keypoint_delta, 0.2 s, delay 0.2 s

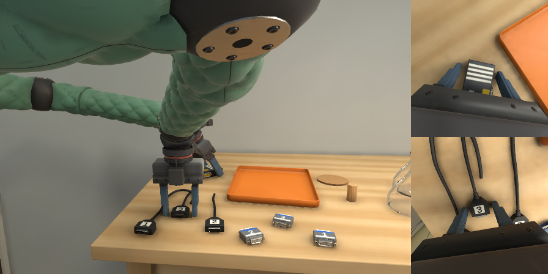R -63 300 647, 0 100 0, 100 0 -7, 56. L 18 297 955, 45 85 28, 53 0 -85, 78. Camera 313, 0 19 98, 100 1 0

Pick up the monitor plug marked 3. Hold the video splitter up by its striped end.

R501500500546500497450500504 L501500500476499536522499462
